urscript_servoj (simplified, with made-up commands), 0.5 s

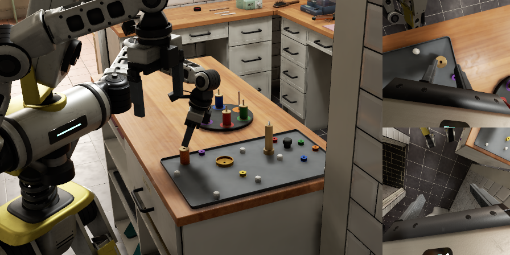R joints 152 -6 -131 52 -18 104 -137, 404 5 432, 0 0 -100, 0 100 0, 110. L joints 82 125 -90 130 101 -99 35, 121 436 82, -31 -16 -94, -49 87 1, 41. Torso joints 392. Base. Camera 1071 -747 848, -56 71 -43, 80 60 -5
right: servoj([2.6598, -0.1021, -2.2824, 0.9100, -0.3061, 1.8213, -2.3958])
right: rq_move(0)
left: servoj([1.4348, 2.1767, -1.5696, 2.2735, 1.7560, -1.7317, 0.6141])
left: rq_move(159)
set_torso([0.392])
set_base([0.000, 0.000, 0.0000])

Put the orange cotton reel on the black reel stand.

left: servoj([1.4209, 2.1481, -1.5765, 2.3055, 1.7707, -1.7261, 0.6462])
set_base([0.000, 0.000, 0.0001])
